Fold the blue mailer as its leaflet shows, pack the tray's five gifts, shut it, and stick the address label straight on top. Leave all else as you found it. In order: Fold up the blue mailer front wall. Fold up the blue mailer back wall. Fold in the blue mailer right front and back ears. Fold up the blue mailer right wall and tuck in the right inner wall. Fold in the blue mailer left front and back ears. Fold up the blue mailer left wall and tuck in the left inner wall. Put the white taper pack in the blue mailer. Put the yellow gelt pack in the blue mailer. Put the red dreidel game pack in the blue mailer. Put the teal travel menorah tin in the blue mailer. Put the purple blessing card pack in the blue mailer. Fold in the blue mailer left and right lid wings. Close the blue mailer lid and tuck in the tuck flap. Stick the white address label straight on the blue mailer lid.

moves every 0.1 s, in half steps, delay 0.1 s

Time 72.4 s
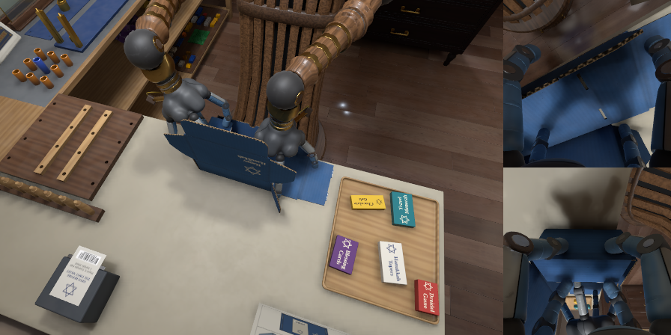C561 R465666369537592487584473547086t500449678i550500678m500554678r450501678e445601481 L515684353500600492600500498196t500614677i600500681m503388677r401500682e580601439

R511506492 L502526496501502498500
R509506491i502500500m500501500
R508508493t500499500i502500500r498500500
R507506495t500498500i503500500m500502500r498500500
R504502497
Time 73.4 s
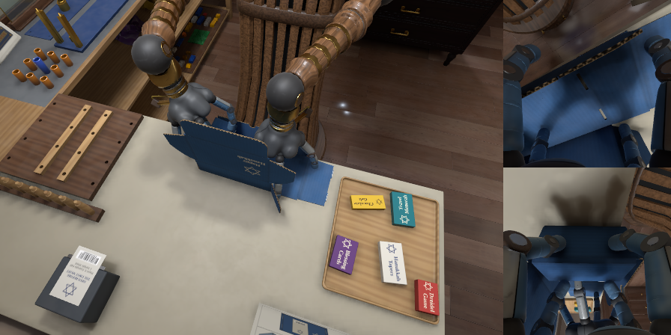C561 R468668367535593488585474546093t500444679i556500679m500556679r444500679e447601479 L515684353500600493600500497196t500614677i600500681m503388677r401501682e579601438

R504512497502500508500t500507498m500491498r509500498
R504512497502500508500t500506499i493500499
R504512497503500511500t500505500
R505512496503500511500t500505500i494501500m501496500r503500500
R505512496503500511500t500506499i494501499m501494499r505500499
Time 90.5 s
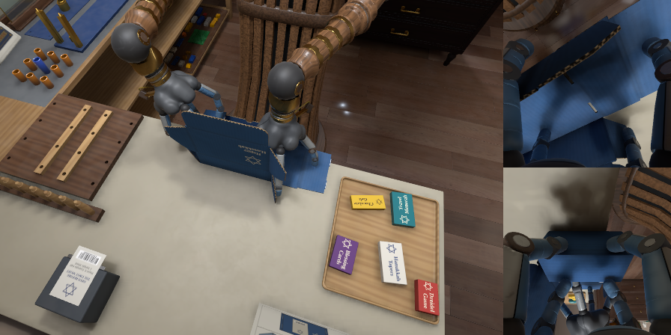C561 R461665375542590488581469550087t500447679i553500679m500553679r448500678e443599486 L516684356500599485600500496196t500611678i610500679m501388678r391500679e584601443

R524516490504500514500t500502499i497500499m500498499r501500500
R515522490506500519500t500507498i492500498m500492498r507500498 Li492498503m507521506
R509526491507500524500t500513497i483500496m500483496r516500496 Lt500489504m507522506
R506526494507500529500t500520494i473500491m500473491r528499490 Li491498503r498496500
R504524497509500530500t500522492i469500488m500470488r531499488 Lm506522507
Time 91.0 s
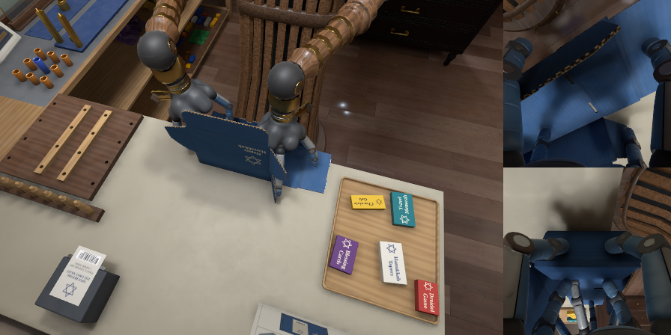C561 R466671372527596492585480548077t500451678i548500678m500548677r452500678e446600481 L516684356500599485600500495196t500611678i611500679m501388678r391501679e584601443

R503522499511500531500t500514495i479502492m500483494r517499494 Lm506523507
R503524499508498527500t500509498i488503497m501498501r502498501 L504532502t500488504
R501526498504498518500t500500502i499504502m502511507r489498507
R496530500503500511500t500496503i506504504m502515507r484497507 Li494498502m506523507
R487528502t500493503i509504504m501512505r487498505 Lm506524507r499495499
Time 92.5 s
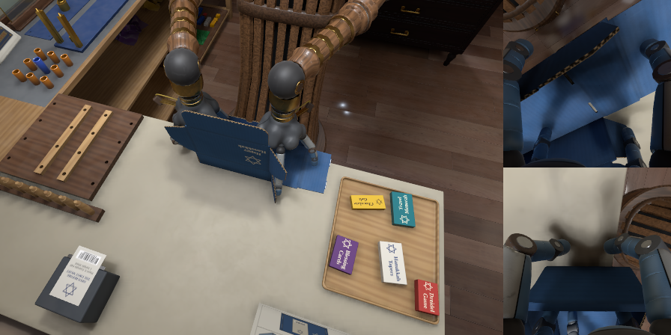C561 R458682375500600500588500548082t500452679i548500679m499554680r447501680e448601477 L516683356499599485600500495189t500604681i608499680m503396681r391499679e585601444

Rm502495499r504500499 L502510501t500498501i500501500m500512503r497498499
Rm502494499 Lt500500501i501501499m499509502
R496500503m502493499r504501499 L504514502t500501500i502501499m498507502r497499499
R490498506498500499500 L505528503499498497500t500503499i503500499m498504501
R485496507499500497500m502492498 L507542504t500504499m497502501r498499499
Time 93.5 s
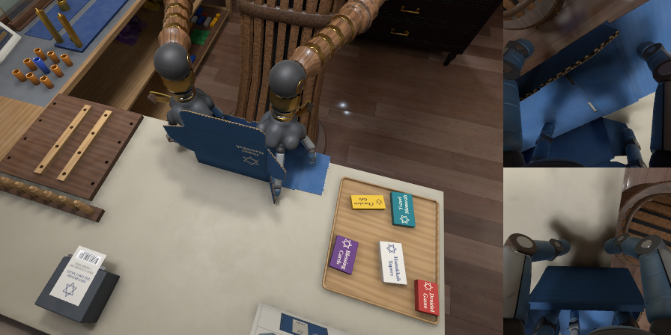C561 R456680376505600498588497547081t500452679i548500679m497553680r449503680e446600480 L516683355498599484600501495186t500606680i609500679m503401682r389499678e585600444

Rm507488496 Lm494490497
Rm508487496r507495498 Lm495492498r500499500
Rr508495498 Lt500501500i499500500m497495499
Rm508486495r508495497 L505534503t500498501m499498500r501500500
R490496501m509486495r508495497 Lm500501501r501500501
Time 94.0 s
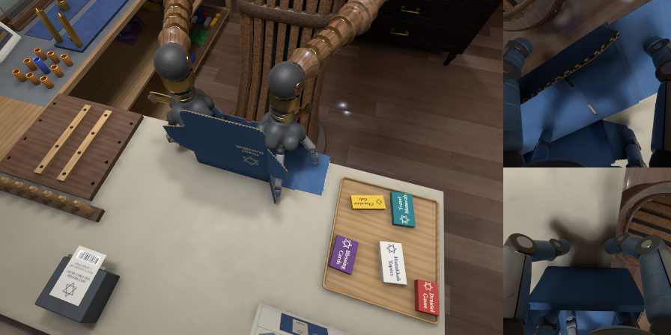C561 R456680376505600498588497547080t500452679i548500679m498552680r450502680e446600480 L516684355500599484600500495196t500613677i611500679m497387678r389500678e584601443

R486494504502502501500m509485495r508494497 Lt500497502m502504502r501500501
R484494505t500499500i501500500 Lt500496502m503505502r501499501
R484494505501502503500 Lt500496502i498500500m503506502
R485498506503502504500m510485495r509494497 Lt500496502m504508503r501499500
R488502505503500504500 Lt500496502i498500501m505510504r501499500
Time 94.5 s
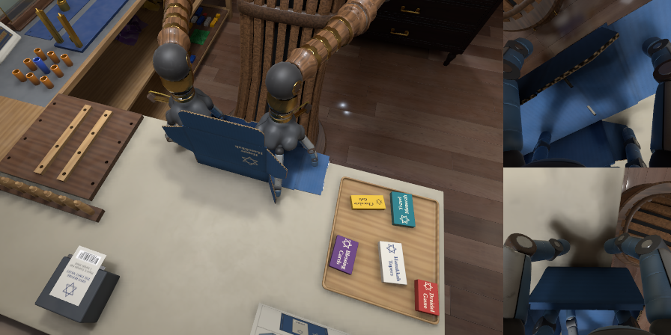C561 R455680376504600498589498546079t500451679i549500679m498550679r449501679e446600480 L515684355501599484600499496196t500612678i610500678m496384676r390500679e584601443

R489508503503500504500r510493497 Lt500495502m505511505
R488516505502500505500m510485495 Lt500495502m505513505
R488520505 Lm506514506
R487518507503500504500 Lt500495502m506516506
Rr507494499 Lt500494502m507517506
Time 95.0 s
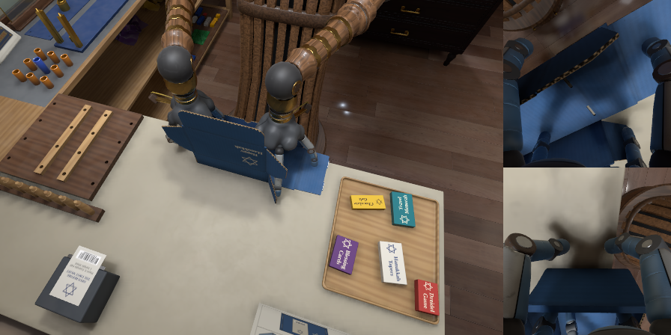C561 R455681375501600499589499546077t500451679i549500679m500548677r452500678e447601479 L515684355501599484600498496196t500611678i610500679m497383676r391500679e583601443

Rm509488497 Li498499501m507518506
Rm508488498 Lm508520507r499499500
R483506507497498505500t500498500i502500500m508491498r504495499 Lt500493503m508521507
R483496502486496508500m508492499r503495500 Lm509522507r498499499
R484484500474496511500t500497500i503500500m509494499r501495500 Lt500492503m509524507
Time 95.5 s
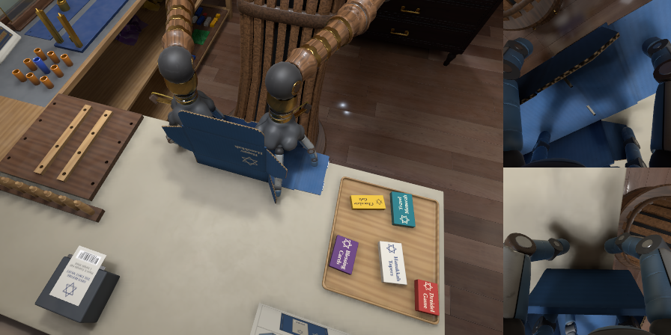C561 R455681375501600497588501547078t500450679i550500679m500548678r452500679e446601480 L515684355501599484600499496196t500612678i611500678m498384676r391500679e583601443

R484478500468496512500r501495499 Lm509525508
R487476500468496512500t500497500i503500500m508492497r501495499 Lt500491503m510526508
R489474503466496511500t500498500r501495498 Li497499502m510527508
R490474506465498510500t500498500i502500500m507490496r500495498 Lt500490504m510528509
R491474509463498509500r501496498 Lt500489504i496499502m511529509r498499499
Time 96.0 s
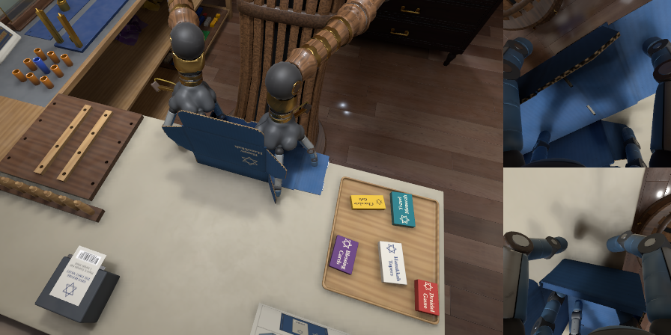C561 R453675374491594468586523545090t500447679i553500679m501556680r447499679e437597495 L515684355501599483600499496196t500612678i612500678m498385676r391500679e584601443

R491474509465498510500i501500500m507488495 Lm511530509
R490480510472500510500 Lt500488504i494499502m511531508r498499499
R492486511480506507500r503498499 Lm511532508
R491494516490518506500m507486495r500502501 Lt500487504m511532508
R491498516495524504500m507484495r498504501 Lm511533508
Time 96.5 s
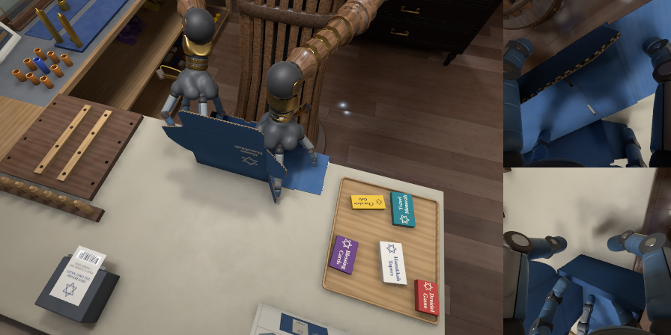C561 R452669374483583447586539532093t500446679i554500679m500558680r448496677e432592508 L515684355500599483600499496196t500612678i609500679m500386677r390500679e584601443

R492502510504518502500m508483494r498504501 Lt500486505i496498502m511533508r498499500
R491506504515508497500 Lm510534508
R488512498525502491500m508482494 Lt500485505m510534508
R487518495531500489500m508482494r499503501 Lm510535508
R489518496528498490500m509481495 Lt500484505m509535508
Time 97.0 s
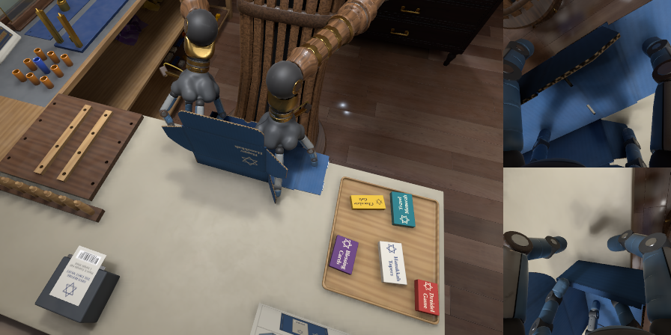C561 R452670375481588457592532524092t500446679i554500679m500558679r448496677e437594505 L515684355500598483600500496196t500612678i609500679m501388678r389500679e584601443

R489522499524498493500m508481495r497506503 Li497499501m509535508
R488524500m507481495r496507504 Lm509535508r500499500
R487526502m506481495r495507505 Lt500483505i498500501m509536508
Rm506481495r494508506 Lr501499500
Rr493509507 Lt500482505i499500501m508536508
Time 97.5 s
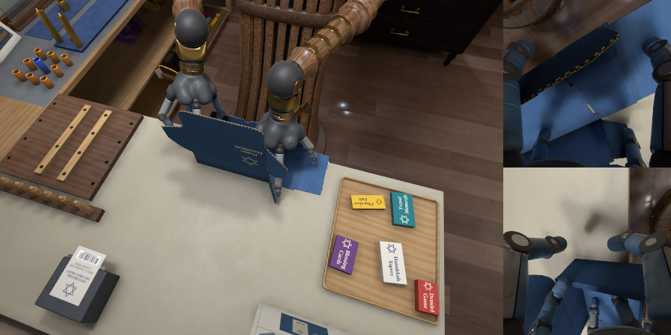C561 R452670375487592463593524527091t500446679i554500679m501556678r449494675e439596501 L515684355499598483600500496196t500612678i608499679m501389678r389500679e584600443

Rm505480495r493510507
Rr492511507 Li499500501
R489526503512500507500r491512507 Lt500482505m507537508
R491518504500500512500r490513506
R494512506490498518500m505479495r489514506 Lt500481505i497501500m507537507
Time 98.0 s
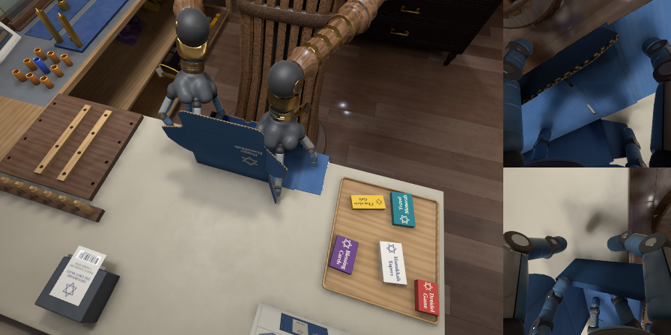C561 R452669375485591461593526525090t500446679i554500679m501556679r449495678e439596502 L515684355499598483600500496196t500612678i611499679m501389679r390500679e584601443

R497506505486496517500r489514504
R499500502485494515500r489515502 Li497501500r501500500
R499498502488494514500m509479495r490516500 Lt500480505m506537507
R495498502492494511500r498505498 Lm505537507
R493498501493494508500r506493497 Lt500479506
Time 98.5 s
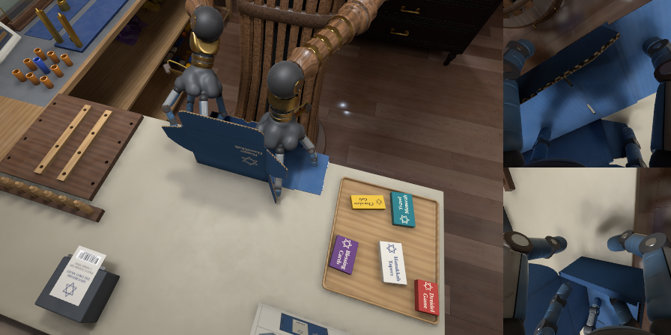C561 R453668376477582447589540522088t500446679i554500679m499553679r438510683e436593509 L515684355499599483600500496196t500612678i608500679m502390679r391500679e584601443

R491502500497494505500r507490497 Lm504537507
R489504499500492504500 Lt500478506i500500501r499499499
R488504498501492503500m507482495
Li500500501m503538508
Lt500477507
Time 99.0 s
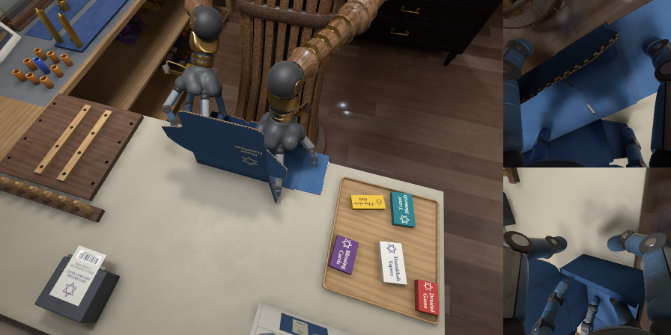C561 R453668375479580444587541526088t500446679i554500679m500553679r445501679e434592510 L515684355499599483600500496196t500612678i610500679m502390679r391501678e584601443

Rm507483495 Li499499501r498498500
Lm503538507
R487504502500500504500 Lt500477506i498499500
R487506502503506504500
R488506505505510503500m508483495 Lt500476506i497500500
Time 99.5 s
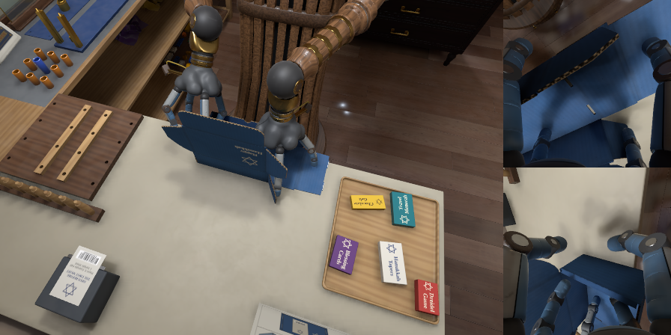C561 R453668376478580444588541525088t500446679i554500679m499554679r445501679e434592510 L515684355499599483600500496196t500612678i610499679m501390679r390500679e584601443

R488506505505512503500m508484495 Lm503538507
R487506502504510502500
Li500501500
R487504502503502504500m509485496 Lm502538507
Lt500476507m502538508
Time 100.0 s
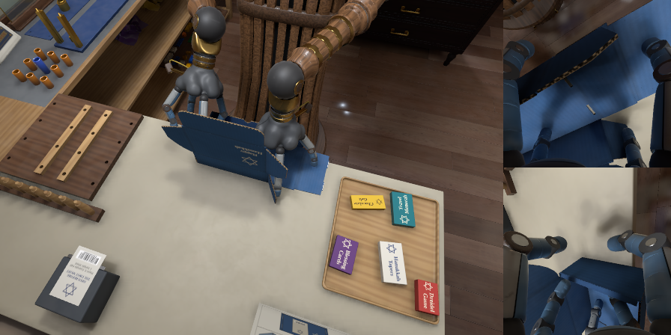C561 R453669376475582448590539519088t500446679i554500679m499553678r445501679e436593509 L515684355499599484600500496196t500611678i608500679m501390679r390499679e584601443

Rm509485496 Li501500501r500500501
R488506500503498504500
R487508500506498501500m510486497 Li501500500m502538508
R486510497513498498500 Lr501500500
R485514494517496498500 Lm502538508
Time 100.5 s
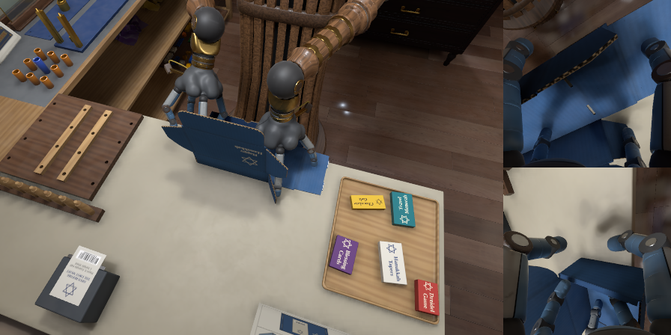C561 R453669376476583450591537520088t500446679i554500679m499553678r445501679e437593508 L515684355499599484600500496196t500611679i610500679m500390679r390500680e584601443

R485516494520494497500
R483520493521492495500m510487497r502500500 Lt500477506r500500499
R483524493523490495500
R484526496522492498500m508488497 Lm502538508
R485528499518496501500r503502502
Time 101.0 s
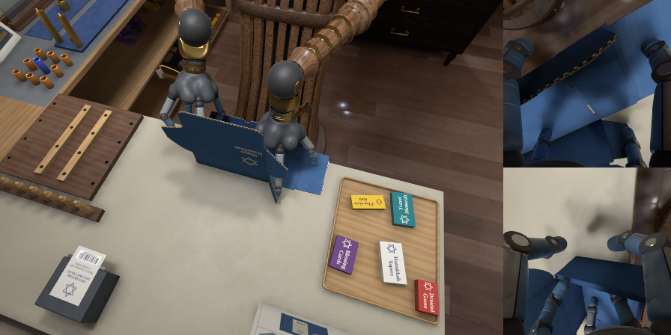C561 R453670374486591460591527531088t500446679i554500679m502554679r444498677e438595503 L515684355500599483600500496196t500610679i610500679m500390679r391500679e584601443

R484526500517500502500r503503503
Rm506487497r502504504 Lr499499500
Rm505488497r503504504 Lt500478506
Rr503504504 Lt500478505i499500500
Rm504487496r504505504
R486526501
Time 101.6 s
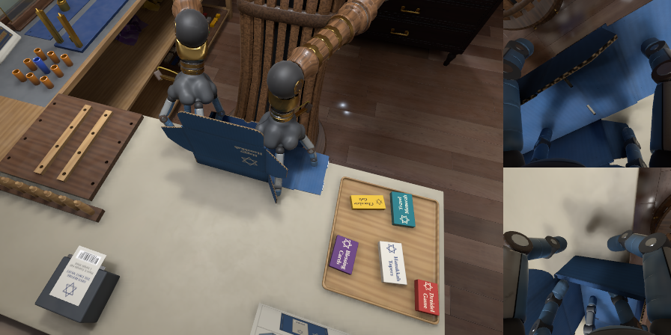C561 R453670374488591461591526532089t500446679i554500679m503554679r443498678e438596501 L515684355499599483600500496196t500611679i609500679m500390679r391500679e584601443

R485524503511502506500m503488496r506505503 Li501500500
R487504507495504513500r509500500 Li501500500
R492492511481504517500r508498499
R493490512478502515500m507490498r509497498 Lr499499499
R494490511480502512500r508496497e480484532
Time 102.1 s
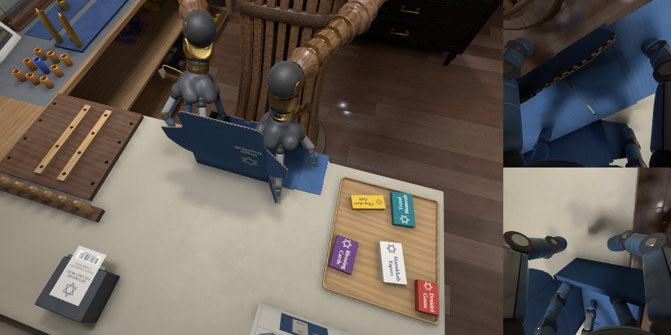C561 R453670375481587454589535528089t500446679i554500679m499554679r444506682e437595504 L515684355499599484600500496196t500611679i610500679m500390679r390500679e584601443

R496492507485500507500r507496497
R499496502490496506500m507487497r501495498 Lt500478506
R504498497495492504500r496497499
R509502496499488502500r495498500 Li499500500r498498500
R516508491505484498500m505487496r496500500
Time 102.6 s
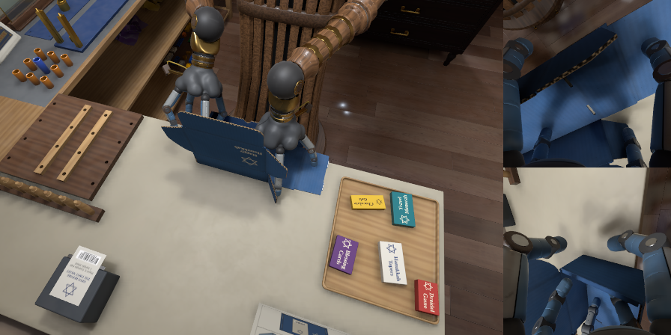C561 R453668375478580445587542526088t500446679i554500679m502554679r449500679e434592509 L515684355499599484600500496196t500611679i610500679m500391679r391500678e584600443

R517514489514482496500t500498500i502500500m504492497r496500500
R514520487520488493500m503498498 Li499500501
R511522488525496491500t500497500i503500500m502504500r496500500
R510522490531500494500m500508501 Lm502537507r500499500
R512520491532500495500t500498500i502500500m500511501 Lm502536507
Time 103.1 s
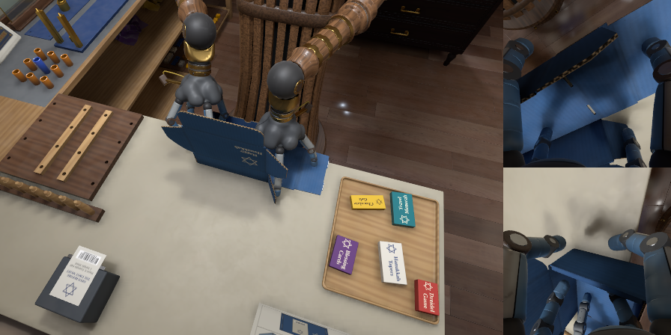C561 R457673373489590458587530540082t500443679i556500679m505545676r444500679e434595502 L515684355499599484600500496196t500611678i610500679m500391679r389500679e584600443

R511518492532500495500m499512501 Li499499500
R509516496533502498500t500498500i502500500m498512501r498500500
R510514499533502498500m497510501 Li499499500
R510512499533500498500i502500500m497507501 Lt500477506
R507514499530500500500m498504501 Lr501500500
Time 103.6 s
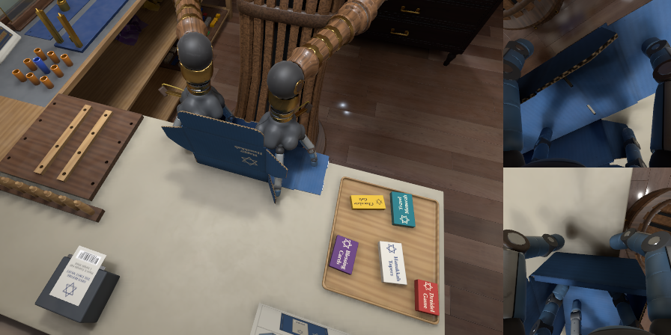C561 R460678373493599487588512546099t500441679i559500679m502560678r441500679e445600485 L515684355499599484600500496196t500611679i609500679m500391679r390500679e584600443

R508516502522502501500m499500501
R504518502513502500500m499498501
R501520498 Lm502535507
R501524498m500498500
R500522500 L509532505
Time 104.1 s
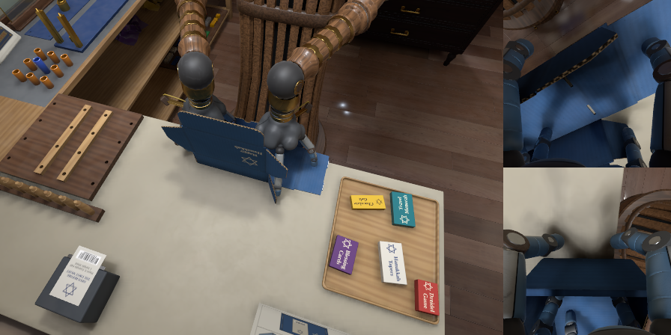C561 R461682373494600502588505547100t500441679i560500679m501560679r441500679e451601475 L515684355499599484600500496196t500611679i609500679m500391679r391500679e584600443

R499522502501500503500 L514518508t500477506
Rm498500501r498501501 L522500505504500497500t500477506
Rm497500502r497502502 L536484488510508499500i500501500m503529505
Rm496501502r496502502 L550474470514516499500t500493502m503517503
Rm495501502r495502503 L553474461515522497500t500512497m501493499
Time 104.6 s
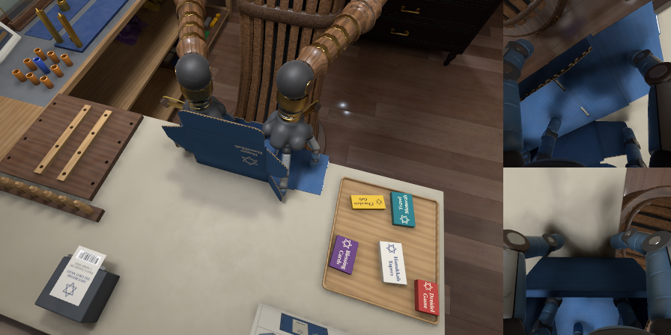C561 R462683373496600502588503547099t500441679i560500679m503559678r443499677e451601474 L521680354499599489600500491148t500589685i609500679m502421686r391500679e585600444

L554484463514524496500t500519495m499473495
Rm494501502r494503503 L549494468512522495500t500518495m498471494
L540496476509518496500m498478494
Rm493500503r493502503 L522498489505510496500
Rr493502503 Lt500501499
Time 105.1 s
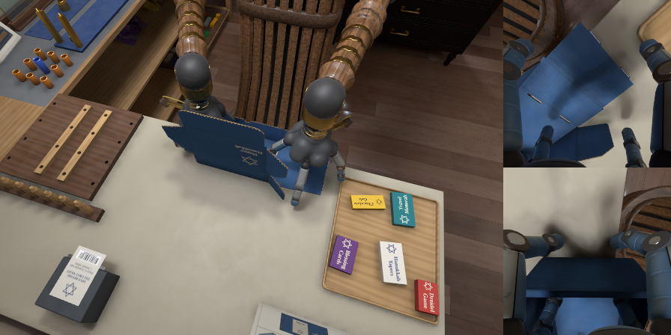C561 R461682373496600501588503547100t500441679i560500679m502560678r443499678e451601475 L534677346500600500596500471196t500609679i609500679m500393680r391500679e581601439

Rr492503503
Rm493501502 L499500502500500500500
Rm493501502r492503502 L500500500
hold
Rm492501501r491503502
hold
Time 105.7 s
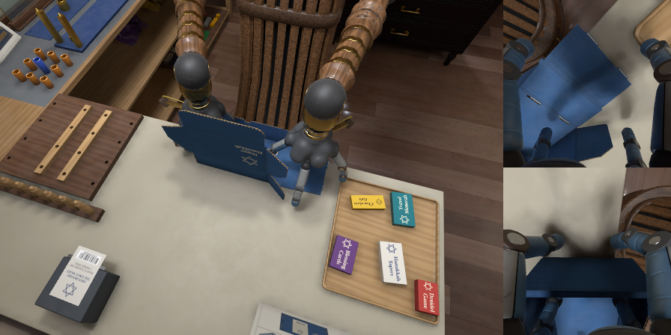C561 R461682373497600501588502547099t500441679i560500679m501559679r442499679e451601475 L534677346501600500596499470196t500609679i609500679m500391679r391500679e580601438

Rr491504502 L483502507492500502500
Rm492501501r491504502 L458504514484500505500
Rr490504502 L455506516484500505500
L466504513488502505500t500498500i499500500m500501500r501500500
Rm492501501 L481502510494502503500t500498501i498500501m500502501r502500501
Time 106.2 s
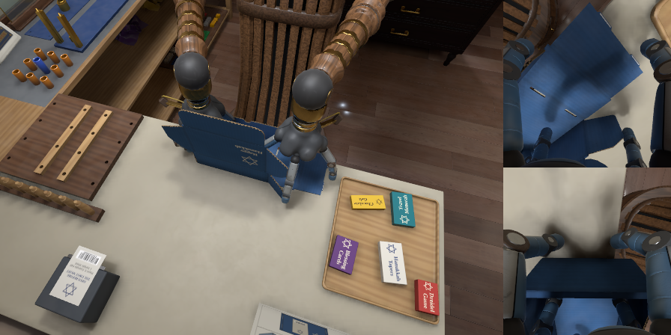C561 R461682373497600501588502547099t500441679i560500679m500560679r441500679e451601475 L527678348498600491596499471196t500609679i609500679m500391679r389501678e583601441

L490502510t500491503i488500504m500512504r514498505
Rr490504502 L494502511t500484504i477500506m500523506r527497507
L495502513t500477504i465500506m500535506r540496508
Rm492501501r489504502 L498502517503504499500t500481503i470500504m500530504r539494507
L498504517505504498500t500485502i473500502m500525501r537492505
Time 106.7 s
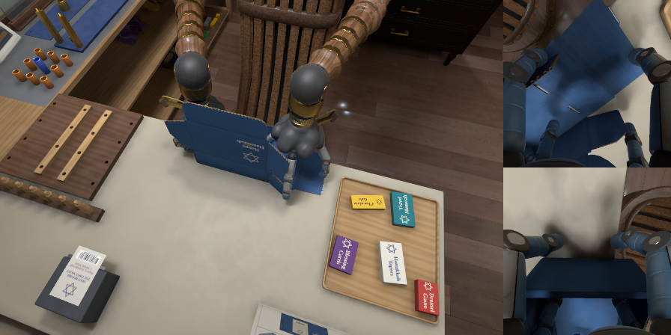C561 R461682373497600501588502547100t500441679i560500679m500560679r441500678e451601475 L525678350497599489596500471152t500589683i585501685m500418685r410504684e585600443

Rr489504502 L502500508505502498500t500496501i489499501m500508501r513498502
L503500506505502498500t500496500i489499500m500507500r511499500
L506500506505500498500t500501500i498499500m500498500r501499500
L507500504505500498500t500497500i493499500m500504500r506500500
Rr489504503 L505500503t500502500i500499500m500497500r498500500
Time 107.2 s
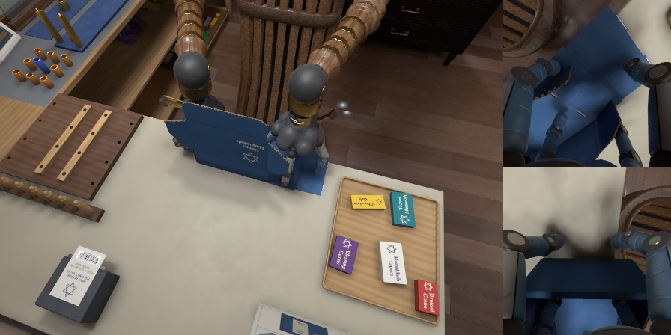C561 R461682373497600501588502547100t500441679i560500679m499560679r440500678e451601475 L526678352498600493595500470128t500580685i569501686m500433686r432500686e585600443

L504500502503500499500t500498500i495500500m500503500r504500500
Lt500502500i501500500m500497500r498500500
Rm494500502 L499500502t500499500i497500500m500501500r502500500
Lt500502500i501500500m500497500r498500500
L497500501t500498500i495500500m500503500r504500500
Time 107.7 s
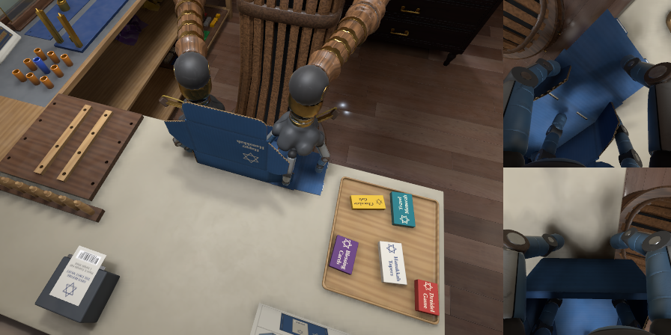C561 R461682373497600501588503547100t500441679i560500679m499560679r441500679e451601475 L526678353499600495595500470127t500580685i568500686m500433686r432500686e584600443

L495498502497500501500t500502500i501499500m500498500r499500500
Rm495500501r488504502 L495498502t500498500i495499500m500504500r504500500
L495498502t500502500i501499500m500497500r498500500
L494500503t500498500i495499500m500503500r504499500
L492498502t500502500i501499500m500497500r498499500
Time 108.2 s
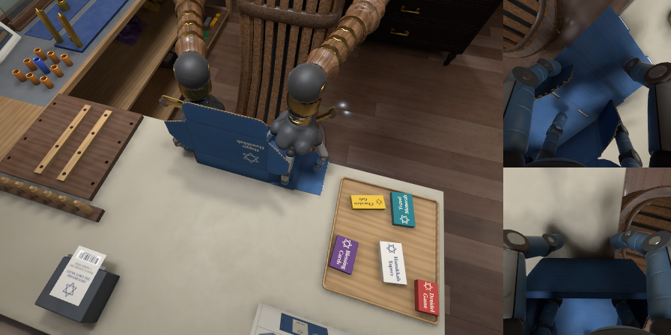C561 R461682373497600501588502547100t500441679i560500679m499560679r441500679e451601475 L525678353499600493595499470127t500580685i568501686m500433686r432501686e585600443

L492496502t500498500i496499500m500503500r504499500
L489494503t500502500i501499500m500497500r498499500
L489494503t500496500i493499500m500506500r507499500
Rr487505502 L492496502t500496500i492498499m500506499r508499499
Lt500477495i469498487m500528487r530499487
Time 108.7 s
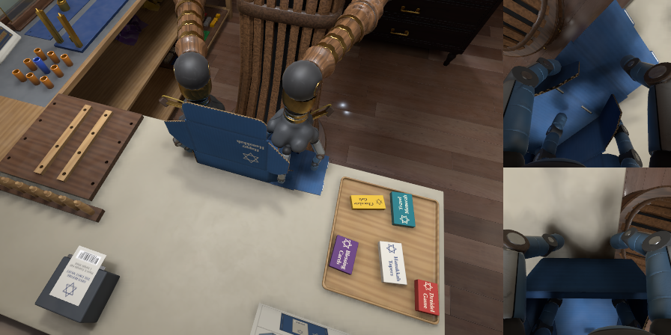C561 R461682373497600501588502547100t500441679i560500679m499560679r441500679e451601475 L522677354499600493595499470124t500579685i568502686m500435686r433501686e584601443

Rm495500501 Lt500463488i461498482m500535482r537499482
Lt500462487i464499483m500532484r534499483
Rm496500501 Lt500465488i470499487m500527488r530499487
Lm500517495r519499494
Lt500487497i486499496m500513497r514500496
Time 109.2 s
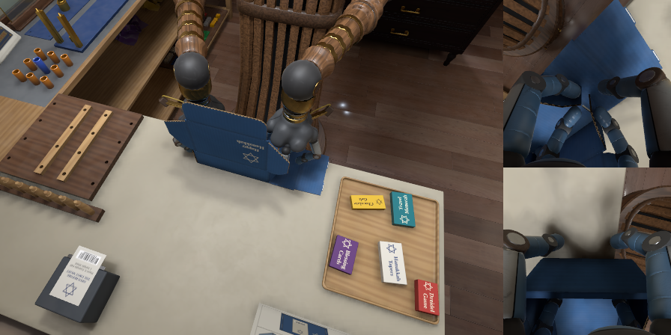C561 R461682373497600501588502547100t500441679i560500679m499560679r441500679e451601475 L522677354498600493595500470034t500530671i524501668m500477667r476500668e584601442

Rm496500502 Lt500491499i489499498m500509499r510500498
Rr486505502 Lt500493500i491499499m500508499r509500499
Lt500493500i492499499m500507499r508499499
Li495499499m500505499r505499499
L495498502t500517510i526498513m500474513r473499514
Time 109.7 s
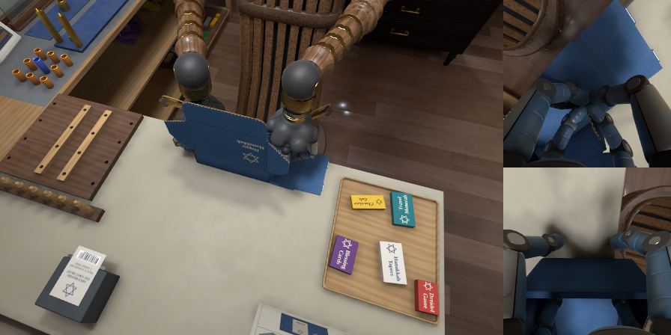C561 R461682373497600501588502547099t500441679i560500679m500560679r440500679e451601475 L522677354498600494595500470008t500517669i511502667m500489667r490501666e584601442

L480488507497500501500i532498515m501468515r466498516
Rr488503503 L464482512t500516508i535498514m501465514r463498515
L461484513i523498507m500490504r476498507
L464488512i513497503m500503499
Rm496501501 L464492512i506495501m500508497r495497500
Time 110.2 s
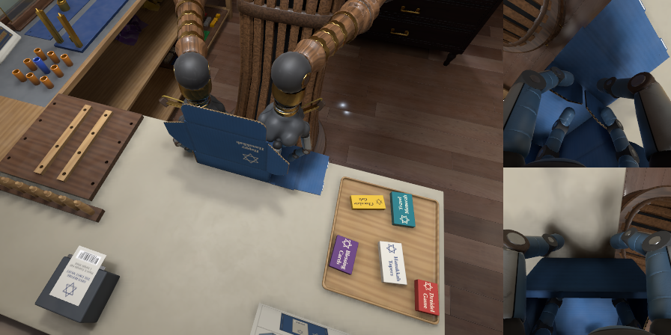C561 R461682373497600501588502547099t500441679i560500679m500559679r439501679e451601475 L516674356499600492596499470057t500534679i546505682m500458681r453503683e583601442

L465494510502500501500i500493500r500495499
Rr488503502 L474496506i496492499m500503499r503493499
Rm495505501 L485494503t500499500i488491497m500502500r509495498
Rm495506502 L497490501496500500500t500496499i486492495m500505498r511496496
Rm495507502 L517478498492498502500i489496496m500505498r510499496
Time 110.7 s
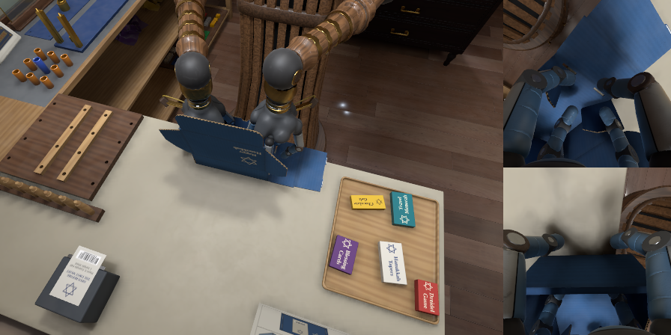C561 R461682373496600500588503547096t500441679i560500679m500556678r440500679e451601475 L511672358498600492595500469049t500534679i540504681m500465679r460501681e582601441

Rm496507502 L545456497489494503500t500499499i495498498m500502499r505500498
Rm496507502 L564444496488490505500t500504500i502499500m500496501r499500500
Rm497507502 L574456502488486505500t500511501i509499501m500489502r491500501
Rm497508502r490502502 L576476507490482506500t500506501i505500501m500494501r496500501
L575490513491478509500t500508501i508500501m500491501r492500501
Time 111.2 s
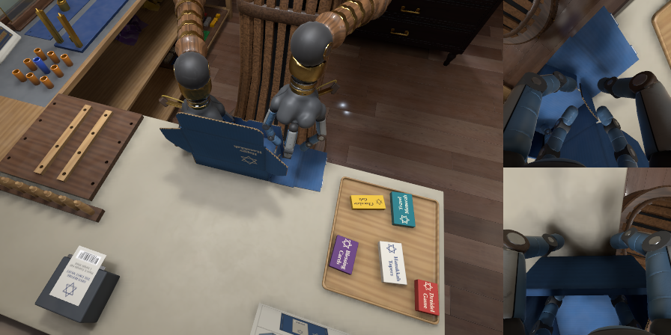C561 R461682373496600500588503547097t500441679i560500679m499557678r439501679e451601475 L525661357495598482597501478056t500538679i538500678m500463679r462500679e591599450

Rm497509502 L571496520491476509500t500503500i503500500m500497500r497500500e558474561
Rm497510502 L564498528491476509500t500508500i508500500m500492500r492500500
Rr491502503 L553500533491476509500t500502500i502500500m500498500r498500500
Rm498511503 L542506536490476510500t500506500i507500500m500493500r493500500
L534512542492476511500t500502500i503500500m500497500r497500500
